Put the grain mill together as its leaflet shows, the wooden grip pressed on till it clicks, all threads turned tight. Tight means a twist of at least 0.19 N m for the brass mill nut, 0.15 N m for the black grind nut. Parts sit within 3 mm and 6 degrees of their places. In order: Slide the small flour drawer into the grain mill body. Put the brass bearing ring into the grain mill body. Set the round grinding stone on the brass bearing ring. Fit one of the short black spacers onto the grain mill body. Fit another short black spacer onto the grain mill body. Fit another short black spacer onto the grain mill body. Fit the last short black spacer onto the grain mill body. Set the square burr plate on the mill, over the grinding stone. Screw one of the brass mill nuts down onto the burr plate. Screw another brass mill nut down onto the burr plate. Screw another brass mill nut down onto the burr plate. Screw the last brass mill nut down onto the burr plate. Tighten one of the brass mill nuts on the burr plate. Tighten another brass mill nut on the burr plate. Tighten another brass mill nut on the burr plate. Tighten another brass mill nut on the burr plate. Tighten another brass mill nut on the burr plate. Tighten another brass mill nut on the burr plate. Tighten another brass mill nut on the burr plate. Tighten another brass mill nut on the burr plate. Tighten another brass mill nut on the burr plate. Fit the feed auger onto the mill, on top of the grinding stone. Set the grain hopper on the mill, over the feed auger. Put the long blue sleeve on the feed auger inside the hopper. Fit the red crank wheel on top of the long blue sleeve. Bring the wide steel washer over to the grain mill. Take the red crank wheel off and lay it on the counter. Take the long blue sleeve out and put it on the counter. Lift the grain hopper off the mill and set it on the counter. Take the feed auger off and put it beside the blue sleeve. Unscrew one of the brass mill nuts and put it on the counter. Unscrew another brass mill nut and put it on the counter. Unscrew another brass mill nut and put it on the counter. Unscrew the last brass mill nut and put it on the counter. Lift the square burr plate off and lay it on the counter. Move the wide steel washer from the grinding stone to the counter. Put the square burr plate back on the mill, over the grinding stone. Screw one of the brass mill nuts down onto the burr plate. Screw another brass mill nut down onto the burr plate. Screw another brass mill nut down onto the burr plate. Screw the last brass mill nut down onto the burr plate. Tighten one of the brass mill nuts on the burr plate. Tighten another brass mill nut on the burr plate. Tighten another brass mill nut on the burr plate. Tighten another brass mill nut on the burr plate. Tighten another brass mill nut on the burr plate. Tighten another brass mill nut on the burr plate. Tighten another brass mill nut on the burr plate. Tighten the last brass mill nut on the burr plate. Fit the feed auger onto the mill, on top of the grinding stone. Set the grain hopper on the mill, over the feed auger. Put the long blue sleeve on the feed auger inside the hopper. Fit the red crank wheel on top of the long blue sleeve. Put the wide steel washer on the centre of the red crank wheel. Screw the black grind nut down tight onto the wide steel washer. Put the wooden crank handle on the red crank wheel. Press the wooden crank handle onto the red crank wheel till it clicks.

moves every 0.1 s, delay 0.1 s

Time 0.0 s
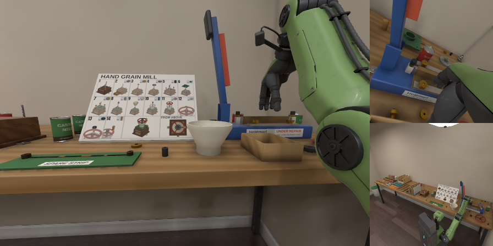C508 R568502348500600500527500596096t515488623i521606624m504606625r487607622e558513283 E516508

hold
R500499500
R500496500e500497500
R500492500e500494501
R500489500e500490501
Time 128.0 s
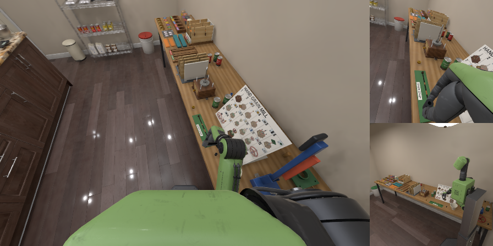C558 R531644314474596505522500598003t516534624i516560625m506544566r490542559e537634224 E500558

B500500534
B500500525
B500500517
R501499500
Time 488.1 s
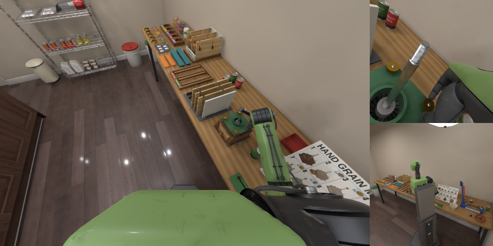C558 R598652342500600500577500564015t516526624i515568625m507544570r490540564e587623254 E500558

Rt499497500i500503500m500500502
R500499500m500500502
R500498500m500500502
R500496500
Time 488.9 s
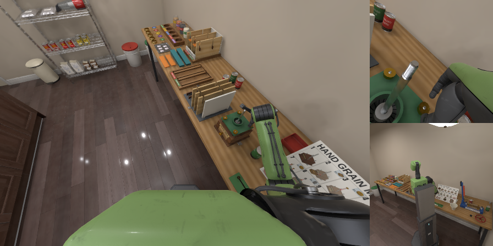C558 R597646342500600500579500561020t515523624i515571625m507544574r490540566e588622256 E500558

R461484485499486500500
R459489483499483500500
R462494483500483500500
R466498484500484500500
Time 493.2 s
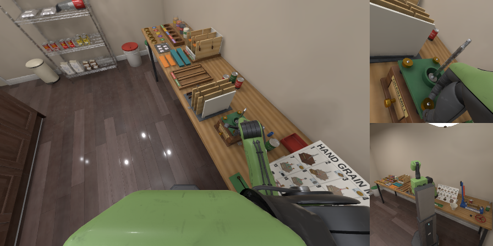C558 R574652331500600500549500587008t514530624i516564625m507544564r490542557e576630241 E500558

Rt495497500i505503500
Rt489501500i510499500m500500503r500500502
Rt486506500i513495500r500500502
Rt489507500i511493500m500500502r500500502
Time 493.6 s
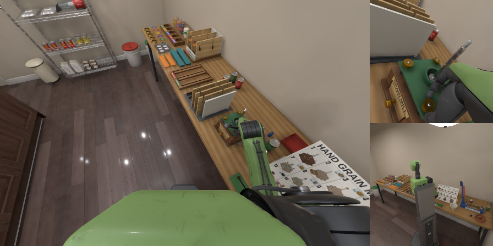C558 R574652331500600500549500587012t506528624i524566625m507543568r490541560e577630241 E500558

Rt497509500i503491499
Rt507513499i495487497m500500501r500500501
Rt514516497i491484494m500500501r500500501
Rt516510499i493487496
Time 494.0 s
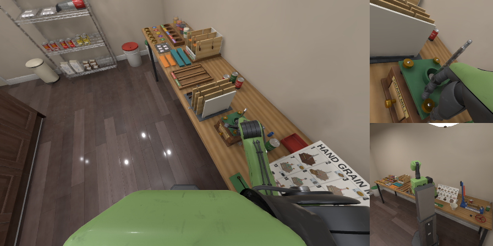C558 R574652331500600500549500587000t501537624i529558625m507543570r490541562e577630241 E500558

Rt516509498m500500501
Rt516510498i494487495r500500501
Rt516511497i493486494
Rt516512496i493486493
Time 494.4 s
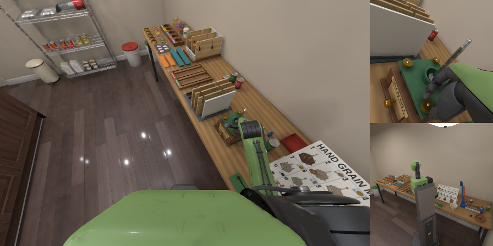C558 R574652331500600500548500587000t504536624i526560626m507543571r490541563e576630241 E500558

Rt516513495i494485493
Rt516514495i494485493
Rt516514495
hold
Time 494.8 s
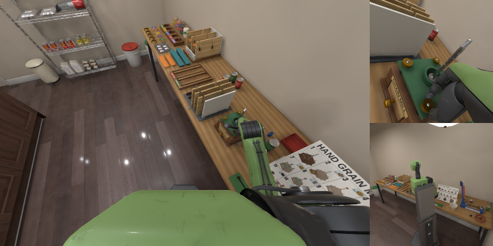C558 R574653331500600500548500588002t504536623i519562625m507543571r490541563e576630241 E500558

Rt512494501i498502500m500500501
Rt510490502i499505501
Rt509490501i499507500
Rt501495501i502504500
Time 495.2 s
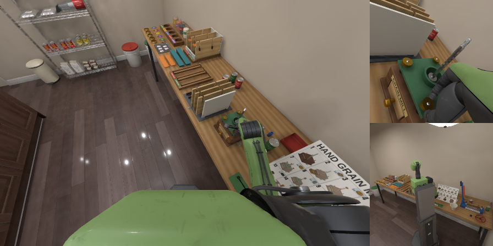C558 R574652331500600500548500587012t515528624i515567625m507543572r490541563e577630241 E500558

Rt492500500i508500500
Rt486504500i513496500
R501500499t486508500i514492500
Rt492509500i507492499
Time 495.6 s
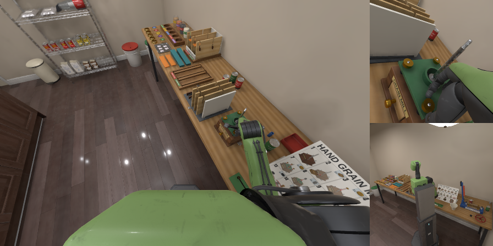C558 R574652331500600500549500587011t505528624i526566625m507543572r490541563e576630241 E500558

Rt503512499i499489498
Rt512516498i493485495
Rt514515497i492483494
R500500500t515509499i493487496
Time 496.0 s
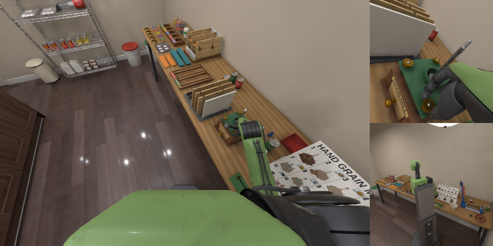C558 R574652331500600500549500587000t502537624i529558625m507543572r490541563e577630241 E500558

Rt515509498i492487495
Rt515510497
Rt515512496i492486493
Rt516513495
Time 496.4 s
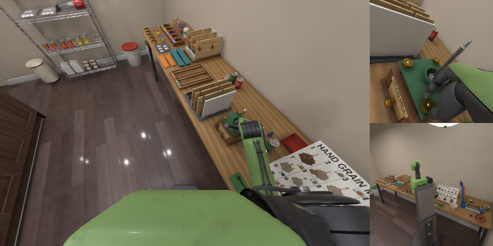C558 R574652331500600500548500587000t503536624i526560626m507543572r490541563e576630241 E500558

Ri494485493
Rt516514495
Ri497484494
hold
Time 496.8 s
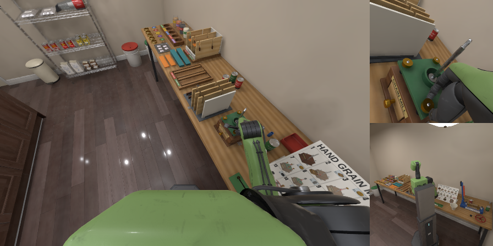C558 R574653331500600500548500588002t504536622i519562625m507543572r490541563e576630241 E500558

Rt512509498i500488496
Rt510497501i500499499
Rt509489502i499507500
hold
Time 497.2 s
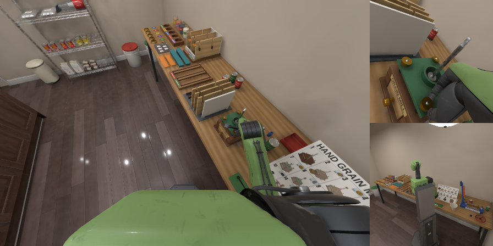C558 R574653331500600500548500587008t511531624i516565625m507543572r490541563e576630241 E500558

Rt504495500
Rt500498500i500501500
Ri501500500
R501500500i499500500
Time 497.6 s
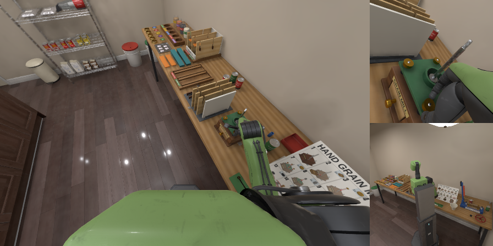C558 R574652331500600500549500587015t515526624i515569625m507543572r490541563e577630241 E500558

Ri499500500m500500501r500500501
Rm499500502r500500503
Rm499500502
Rt500497500i500502500
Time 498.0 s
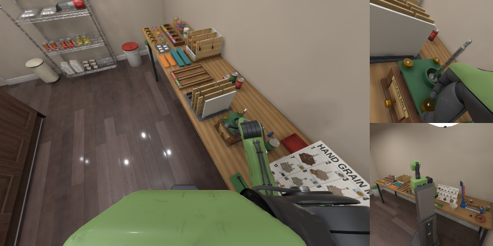C558 R574652331500600500549500587015t515526624i515569625m506543573r490541566e577630241 E500558

R500499500m500500501
R499498500
R499497500
R500492500500501500500
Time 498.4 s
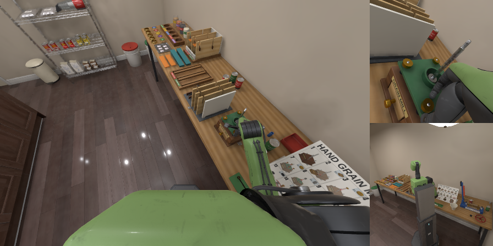C558 R574652331500600500549500587019t515523624i515571625m506543574r490541566e577630242 E500558

R500483500500503500500
R503474501500506500500
R509468501500511500500
R514469501500513500500
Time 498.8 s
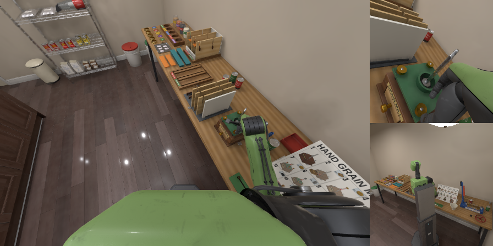C558 R575644331500600500554500584019t515523624i515571625m506543574r490541566e578629245 E500558

R516474500500513500500
R513483500500510500500
R507492500500505500500
hold
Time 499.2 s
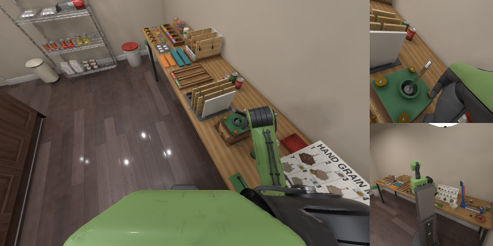C558 R580634331500600501567500574019t515523624i515571625m506543574r490541566e582626253 E500558

hold
B499500499
B492500490
B480500474
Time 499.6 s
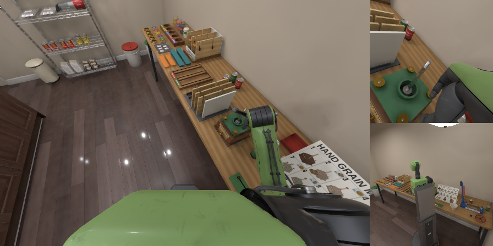C558 R581634331500600500567500574019t515523624i515571625m506543574r490541566e583626253 E500558

B469501460
R501497493 B467501458
B475501470
R499500501 B489500490
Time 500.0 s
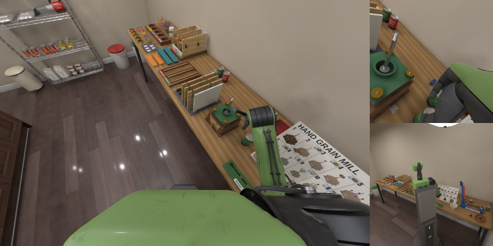C558 R581634332500600501567499574019t515523624i515571625m506543574r490541566e582626257 E500558

R497503508 B499500510
R498503509 B502500528
R499501504 B501500543
B500500554
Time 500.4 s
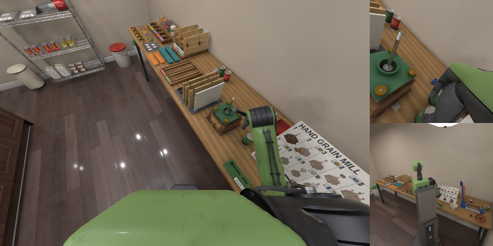C558 R580635331500600500567500574019t515523624i515571625m506543574r490541566e583626251 E500558

B500500563
R499499500 B500500570
B500500575
B500500575
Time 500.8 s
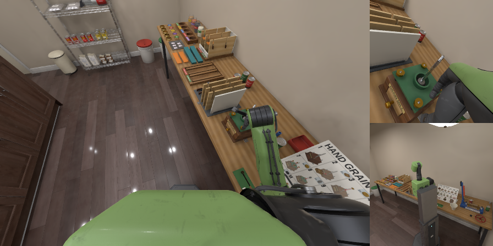C558 R580634331500600500567500574019t515523624i515571625m506543574r490541566e583626253 E500558

B500500572
B500500566
B500500557
B500500545
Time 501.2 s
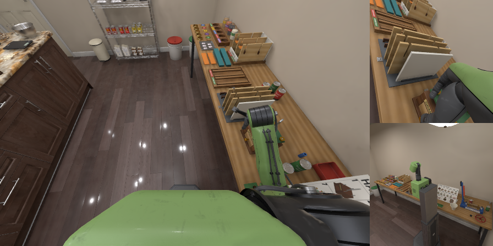C558 R580634332500600500567500574019t515523624i515571625m506543574r490541566e584626252 E500558

B500500532
B500500517
R501500498
hold
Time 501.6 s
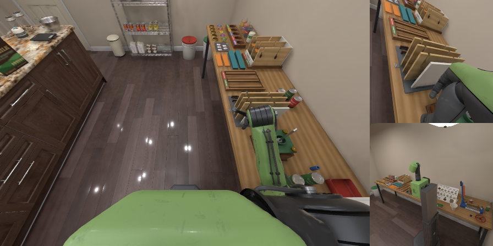C558 R581634331500600500567500574019t515523624i515571625m506543574r490541566e583626253 E500558

hold
hold
R499500501
hold
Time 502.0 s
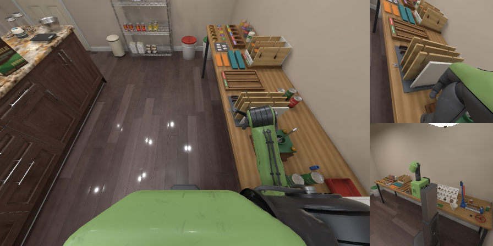C558 R581634331500600500567500574019t515523624i515571625m506543574r490541566e583626253 E500558

hold
R501500500500501500500
R508504502500505500500
R516508504499510501500
R523510504498514501500
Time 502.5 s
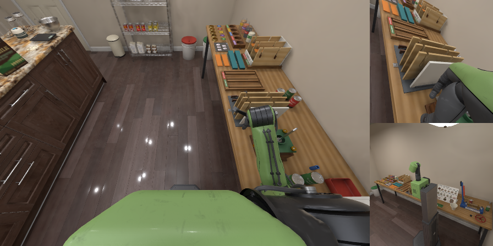C558 R582635332500600500569500572019t515523624i515571625m506543574r490541566e584625253 E500558

R526510504499516501500
R528510503499517501500
R529510502499517500500
R530509501499516500500
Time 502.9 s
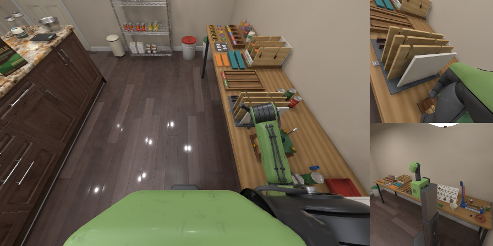C558 R592639333497600499583503555019t515523624i515571625m506543574r490541566e588623255 E500558

R529507501500516499500
R530506499500517499500
R530506498501517499500
R529505497501516498500
